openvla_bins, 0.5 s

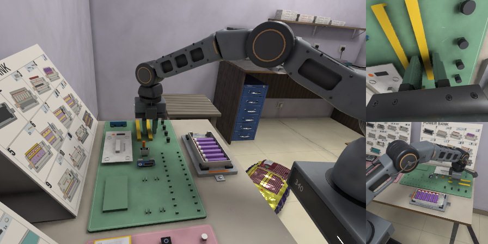R -113 22 759, -9 90 44, 97 -2 24, 22. Base. Camera 1192, 9 -89 -44

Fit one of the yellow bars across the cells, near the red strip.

128 128 128 128 128 128 0 128 128 128
